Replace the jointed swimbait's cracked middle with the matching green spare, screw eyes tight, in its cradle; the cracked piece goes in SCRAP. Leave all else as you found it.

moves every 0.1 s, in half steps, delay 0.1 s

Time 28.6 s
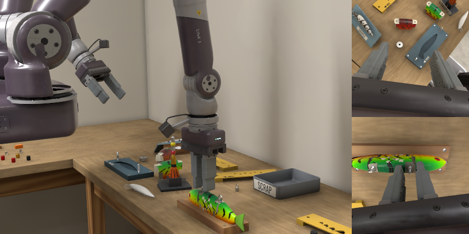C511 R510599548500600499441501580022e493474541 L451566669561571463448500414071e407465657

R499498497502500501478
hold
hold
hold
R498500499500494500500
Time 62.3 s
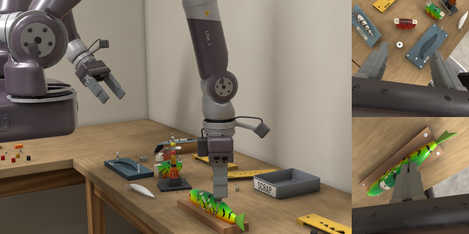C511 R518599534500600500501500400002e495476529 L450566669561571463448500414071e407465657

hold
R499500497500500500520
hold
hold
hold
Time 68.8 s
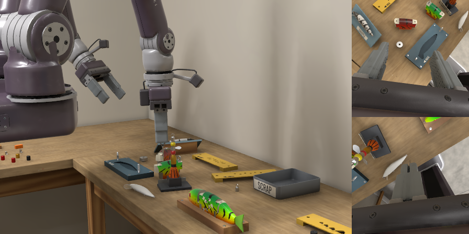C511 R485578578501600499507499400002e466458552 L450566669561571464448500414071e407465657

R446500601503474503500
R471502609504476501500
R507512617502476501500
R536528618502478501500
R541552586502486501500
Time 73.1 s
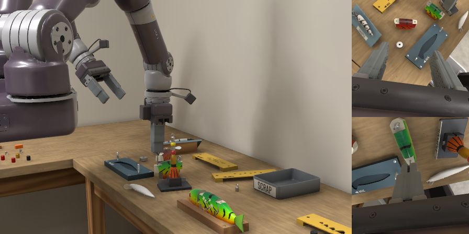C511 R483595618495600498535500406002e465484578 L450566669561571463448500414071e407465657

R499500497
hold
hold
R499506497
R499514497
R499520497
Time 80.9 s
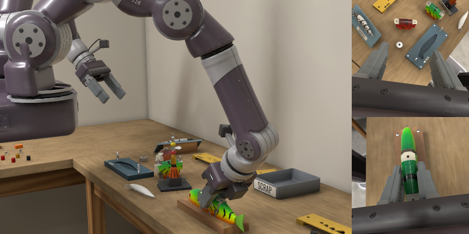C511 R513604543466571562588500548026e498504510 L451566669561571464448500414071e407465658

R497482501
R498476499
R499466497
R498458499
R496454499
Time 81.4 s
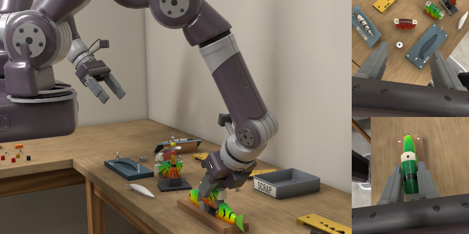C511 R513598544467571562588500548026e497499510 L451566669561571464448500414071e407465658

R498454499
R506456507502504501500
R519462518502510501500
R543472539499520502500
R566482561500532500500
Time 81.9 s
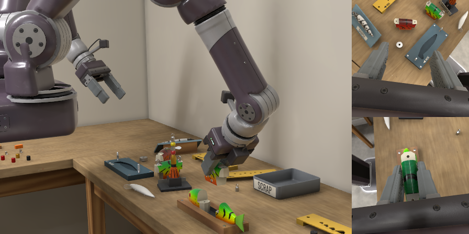C511 R516587547470571564590500543026e494490511 L450566669561571464448500414071e407465658

R580492573501540498500
R587496578501544498500
R588498581501546498500
R589498579501546498500
R590498577501546498500
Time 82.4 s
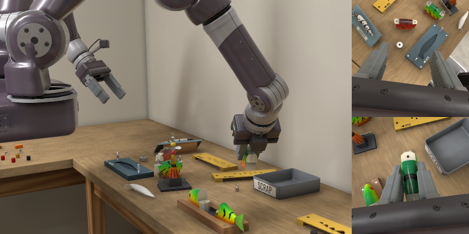C511 R541585571498571571600501503026e497492523 L451566669561571464448500414071e407465658

R590500577501546498500
R583506572501542498500
R572514562501538498500
R550528542501528498500
R527538519501514498500
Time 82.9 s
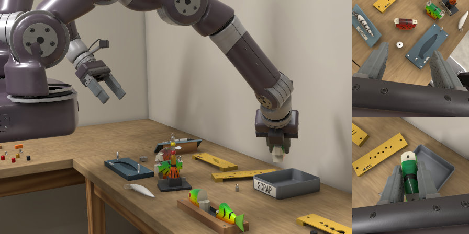C511 R560588588521571568595501470026e499499534 L451566669561571464448500414071e407465658

R510526506501506498500
hold
hold
hold
R499512497
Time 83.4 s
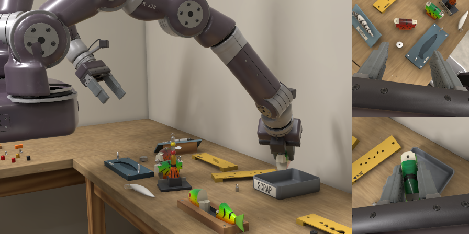C511 R562592590524570567594500466026e500504536 L450566669561571464448500414071e407465658

R499526497
R499536497
R500540496
R499536497
R497526497
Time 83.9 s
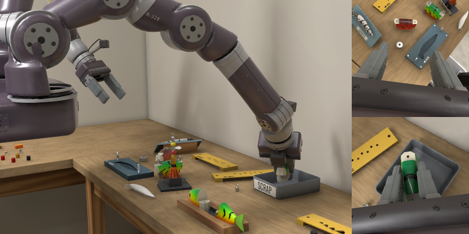C511 R563601590524570567594501466026e501511536 L451566669561571464448500414071e407465658

R497512497
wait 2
R498498499
hold
R499500497
R499502497
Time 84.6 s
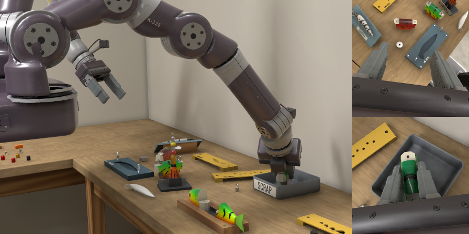C511 R563604590524570567594500466026e501515536 L451566669561571463448500414071e407465658

R499504497
R498504499
R498504499
R499504497
R499504497
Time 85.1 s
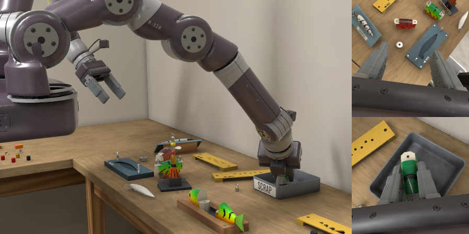C511 R563606590524570567594500466026e501517536 L451566669561571463448500414071e407465658

R499504497
R499498497
hold
hold
hold
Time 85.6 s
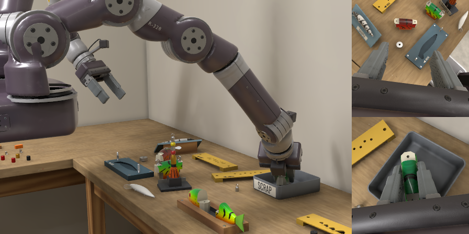C511 R563606590524570567594500466026e501517536 L451566669561571463448500414071e407465658

R496498499
hold
R497498497500500500519
R499498497
hold
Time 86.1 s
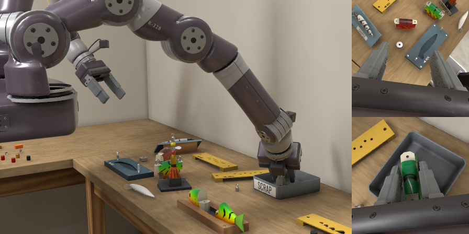C511 R563606590524570567594500466044e501517536 L450566669561571463448500414071e407465658

hold
hold
R496490494
R495478491
R494466487
R492458484
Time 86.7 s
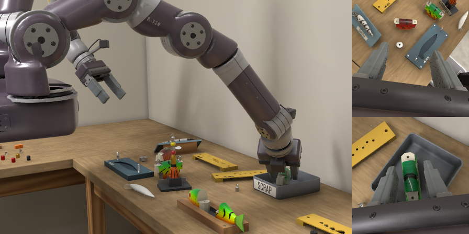C511 R562602588524570567594500466045e501513535 L451566669561571463448500414071e407465658

R492452482
R492452482498500499500
R484444491496502500500
R476432505489506500503
R450444523479514498500
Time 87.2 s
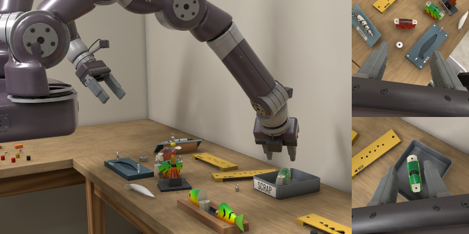C511 R559589586526572565593499464045e498501534 L451566669561571463448500414071e407465658

R420466539469522496500
R401486548466524493500
R393496556468524489503
R395500561478524489500
R398500566487524488500
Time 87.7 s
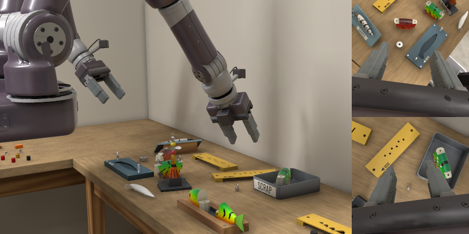C511 R536583598542583537583481448051e478483547 L450566669561571463448500414071e407465658

R401500570498524488500
R400498576508528490503
R397496573518530492500e427526531 Le499500502
R394498561526532495500e434516529
R395504535532534500500e438510520
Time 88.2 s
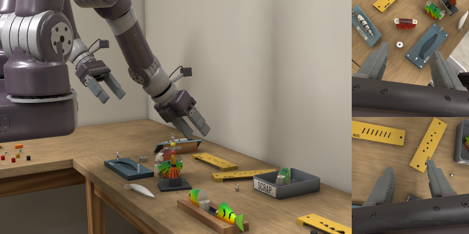C511 R508583618558576528564478426054e455489557 L450566669561571464448500414071e407465658

R400512513537532504500e444510510
R427528499529524503500e460516508
R460540492516512504503e483528510 Le499502502
R485530494507504503500e495518507
Re499504504
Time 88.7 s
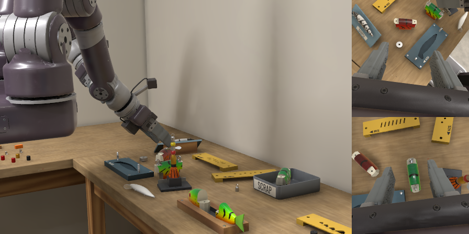C511 R488589621563571532547499411057e443493561 L450566669561571463448500414071e407465657

hold
hold
hold
hold
hold
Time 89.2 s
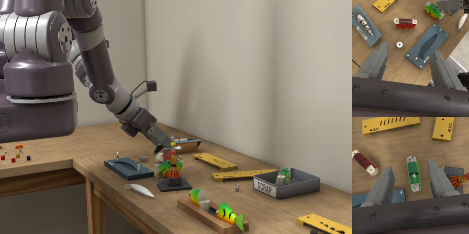C511 R488590621563571533547499411057e443494561 L450566669561571463448500414071e407465658

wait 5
R504516500500500500495
R510534502500500500491
R513546505e514540519
R517552507e514542523
R516550504e513544516 Le497504497
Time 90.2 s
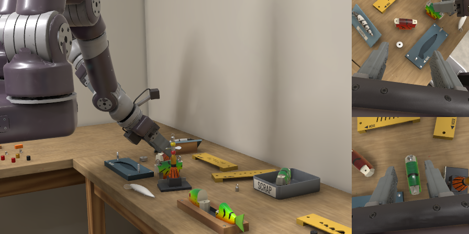C511 R491599622563571532546499411048e445502566 L450567669561571464448500414071e407465657

R512542503
R506526500
R503514499
hold
hold
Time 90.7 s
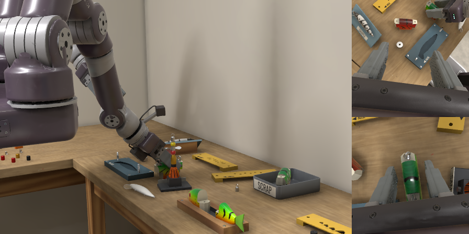C511 R493607623563571532547499411048e446508567 L450566669561571464448500414071e407465657

R499498497
R499498497502500501460
R499498497502500501460
R499498497500500500460
R499498497500500500490
R499498497500500500490
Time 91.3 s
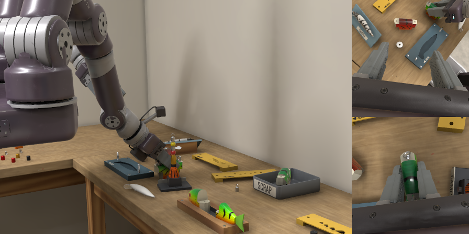C511 R493607623563571533547500412026e447509567 L450566669561571463448500414071e407465657

R499498497500500500490
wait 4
R499488497
R499478497
R501466498
R501456498
R499454497
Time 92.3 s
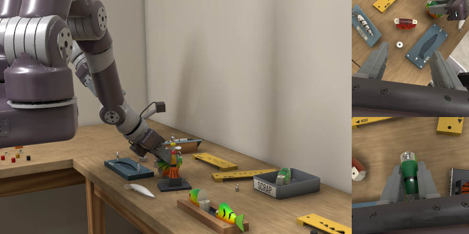C511 R493603623562571533547500412026e446505566 L450566669561571463448500414071e407465657

R499450497
R510436496495496502500
R527424492488490504500
R557436482477476510500
R580460472467466517500
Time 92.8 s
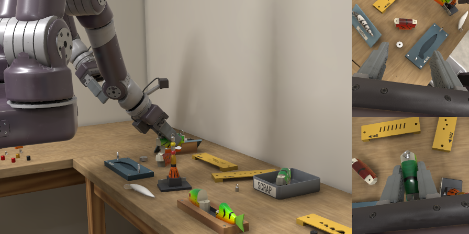C511 R498585622559574532552495415026e451486563 L450566669561571463448500414071e407465657

R574480465472466517500
R555492464482472512500
R542496465487476510500
R540496464485476509500
R531498467488478508500
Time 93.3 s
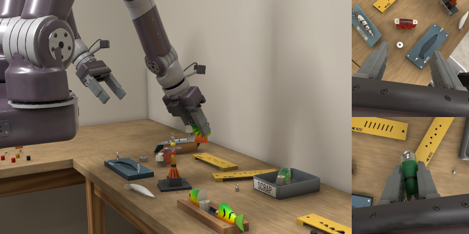C511 R514582614540587529574488433026e466476563 L451567669561571463448500414071e407465657

R516498470495482507500
R509496473498486506500
R504496474498486506500
R505496476499486504500
R504496474499486504500
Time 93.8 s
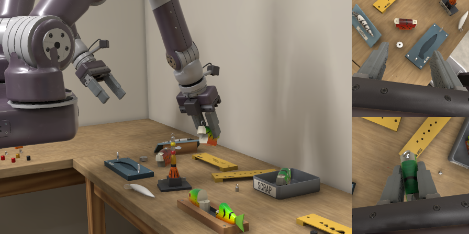C511 R519582607529591529585489448026e476470563 L451566669561571464448500414071e407465657

R501500470498488506500
R503500471497488507500
R503500471495486507500e517498485 Le501500503
R501498466494482509500
R488500433497468512500
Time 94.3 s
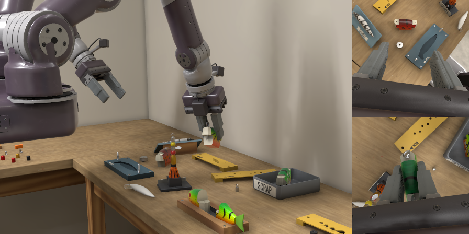C511 R520582600522593530591492459026e482468559 L451566669561571464448500414071e407465658

R479496407502454516500
R470496393510446517500
R464496382519442518500
R465496378526442515500
R471496378534446512500
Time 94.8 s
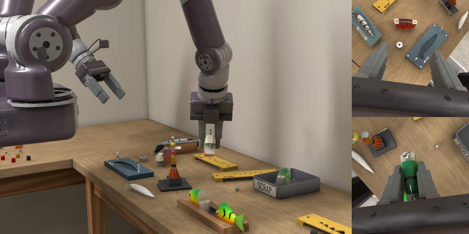C511 R514582572490591541599508506026e493467535 L450566669561571463448500414071e407465657

R483500383540452508500
R499508390542460502500
R506526416536470497500
R506548453522484498500
R504556480512492498500
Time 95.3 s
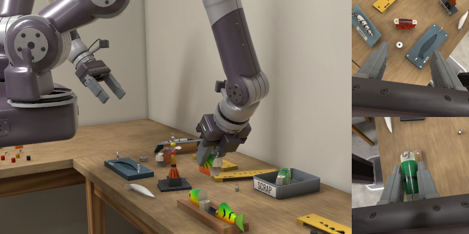C511 R512584546469574560590503543026e503478512 L451566669561571464448500414071e407465657

R500550494
R500536500
R498524499
R499514497
hold
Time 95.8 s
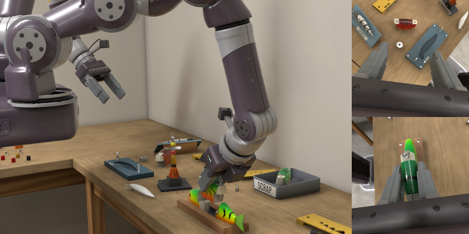C511 R513596544467571563589500546026e508490509 L451566669561571464448500414071e407465657

hold
hold
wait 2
R497498501
hold
hold
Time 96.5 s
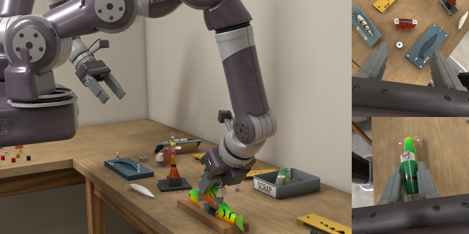C511 R513597544468571563589500546026e508491509 L451566669561571464448500414071e407465657

hold
R498500499
R498504499
R499504497
R499504497
R498504499
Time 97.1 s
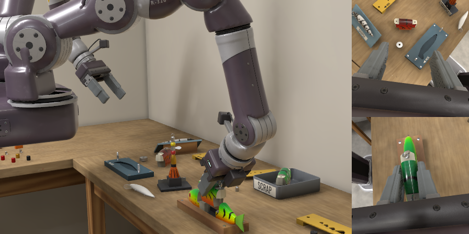C511 R513598544468571563589500546026e509492509 L451566669561571464448500414071e407465657

R498504499
R498502499
R498502499
R498502499
R499504497
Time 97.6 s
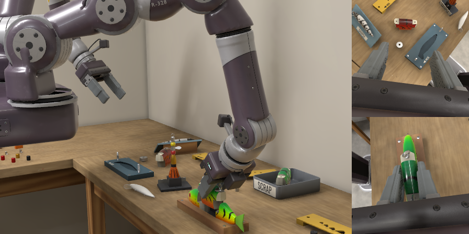C511 R513600544468571563589500546026e509493509 L451566669561571464448500414071e407465657

R499504497
R498502499
R498504499
R498506499
R498508499
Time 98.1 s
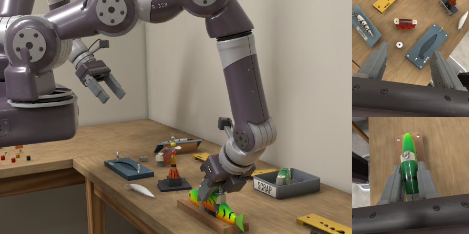C511 R513601544468571563589500546026e509495509 L451566669561571464448500414071e407465657

R498508499
R497506501
R497506503
R497504501
R498502499
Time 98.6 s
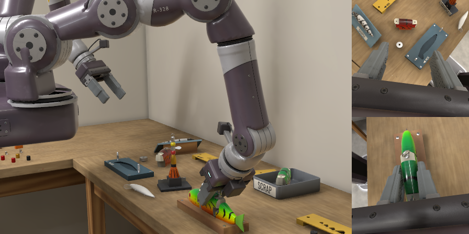C511 R512604544468571563589500546026e510497509 L451566669561571464448500414071e407465657

R499502497
R502500494
R503500493
R500500494
R499500497
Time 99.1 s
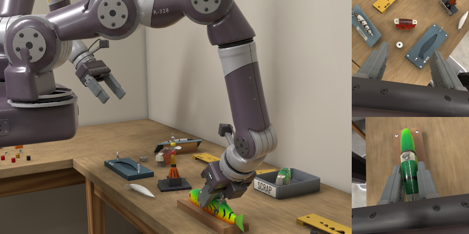C511 R513604543468571563589500546026e510498509 L451566669561571464448500414071e407465657

R499500497
R498502499
R497502503
R497502503
R497502501
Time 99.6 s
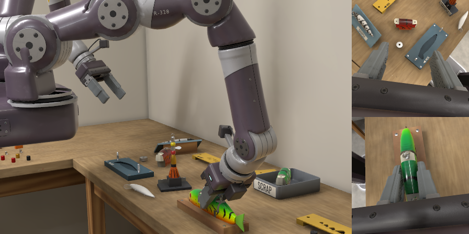C511 R513605544468571563589500546026e510498509 L451566669561571464448500414071e407465657

R498502499
R498498499
hold
hold
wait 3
R498498499500500500524
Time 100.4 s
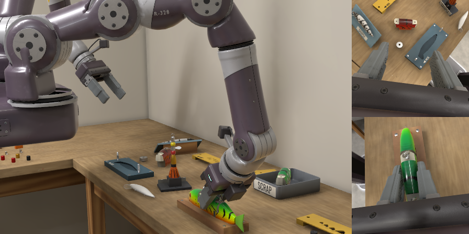C511 R513605544468571563589500546026e510499509 L451566669561571464448500414071e407465657

hold
hold
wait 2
R499490497
R499478497
R498462499
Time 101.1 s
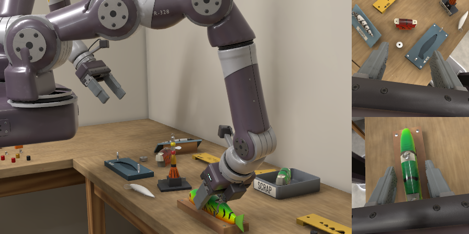C511 R513605544468571563589500546050e510498509 L451566669561571464448500414071e407465657

R498448499
R498442499
R498442499
R498454499498502499500
R499470497496504499500
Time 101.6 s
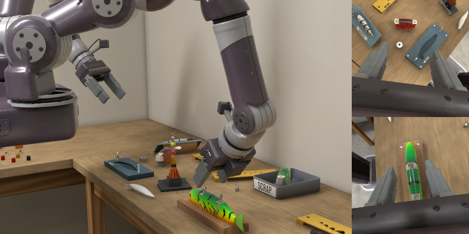C511 R513591544468571562589500546050e506486509 L451566669561571464448500414071e407465657

R501484496491510496500
R504494495483518493503
R505498493480524492500
R505500493478528491500
R505502493476532490500
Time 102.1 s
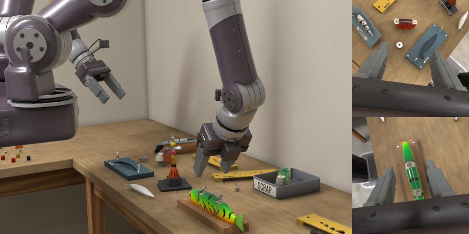C511 R514587543480580557594500533053e502476511 L451566669561571464448500414071e407465657

R507500492477534493500
R508500490481536494500
R506502491483538495504
R504500491483540495500
R506498491484542496503
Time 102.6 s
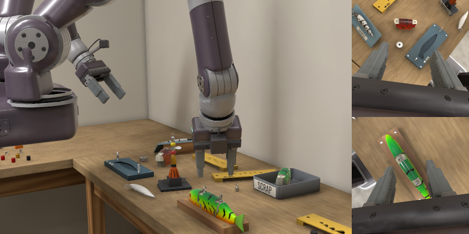C511 R516588541502590543600498500054e497469516 L451566669561571464448500414071e407465657

R504500491486544498500
R504500491487546499500
R506500491491548501500
R504500491494550500500
R504498491494552500503e456504517 Le499500502
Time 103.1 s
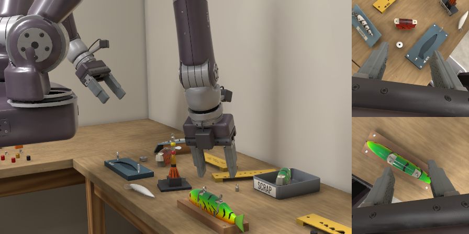C511 R518588539519595525589494455057e489466523 L451566669561571464448500414071e407465657

R502498490495554502504
R501498492497558503500
R503498493499560502500
R501500492503564503500
R500498489503566503500
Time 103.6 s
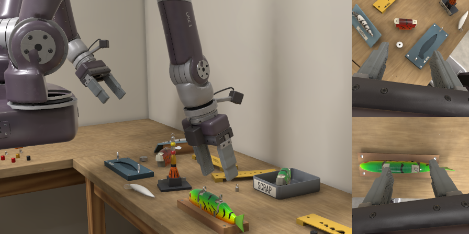C511 R519588537527596511557493418061e480468526 L451566669561571463448500414071e407465657

R500498489505570504500e464516505
R497500490507574505503e486510507 Le500498506
R499502491509580506500e486514507 Le500500506
R499500493509584506503
R499498493510586506500
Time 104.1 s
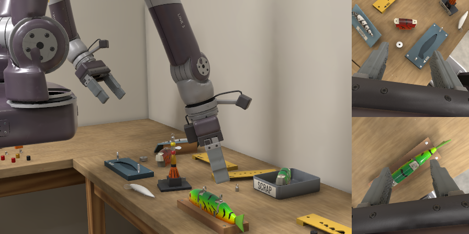C511 R519589535524597497483501402066e471473527 L451567669561571463448500414071e407465658

R497500492512590507500
R497500492512598507500
R496500494512604507503
R495500496515608506500
R495498496517610507500
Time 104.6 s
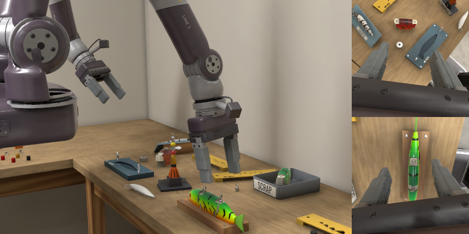C511 R518589534513599491416506446069e473475528 L451566669561571464448500414071e407465658

R495500496516604509500
R497502497514594508500
R498504499510570506500
R498504499506540502500
R498504499504516501500
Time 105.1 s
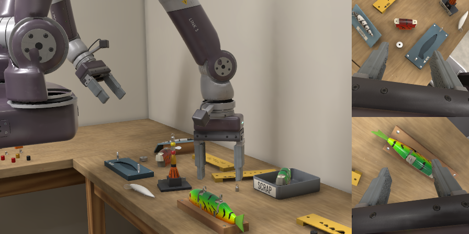C511 R518589534500600499407500537069e477476525 L451566669561571464448500414071e407465658

R499502497502504501500
R499498497
hold
R499498497500498500481
R499506497500502500500
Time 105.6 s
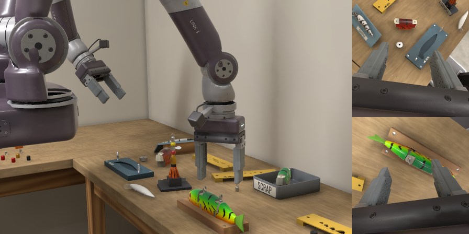C511 R518590534500600500409500541069e477477525 L451566669561571463448500414071e407465658

R499514497501506498460
R500524496501506498476
R500530496500508500495
R499528497500508500500
R499524497
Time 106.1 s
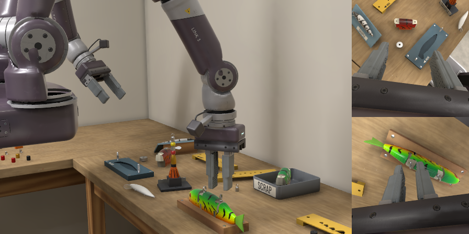C511 R518596534500600500411500546022e480481525 L451566669561571464448500414071e407465658

R497516497
R499508497
hold
hold
R498498499500500500478
